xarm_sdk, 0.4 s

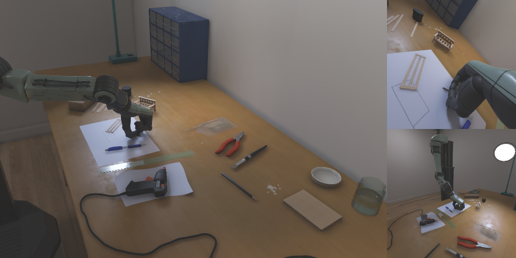R 270 623 -2, 0 0 -100, -42 91 0, 0, tips 22 48 128, 26 63 130, 8 53 84, -13 48 74. Camera 1296 314 626, -77 41 -49, 46 89 2
arm.set_servo_cartesian([269.6, 623.4, -1.5, 179.8, 0.1, -155.4])
arm.set_gripper_position(0)
arm.move_thumb(21.9, 47.5, 128.3)
arm.move_index(25.7, 63.0, 130.3)
arm.move_middle(8.0, 52.7, 83.7)
arm.move_ring(-13.4, 48.4, 74.2)

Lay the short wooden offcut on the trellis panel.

arm.set_servo_cartesian([269.2, 623.0, 13.7, 179.9, 0.1, -155.4])
arm.move_thumb(22.3, 50.8, 126.9)
arm.move_index(26.2, 59.6, 128.7)
arm.move_middle(8.2, 52.7, 78.3)
arm.move_ring(-13.4, 49.6, 69.5)
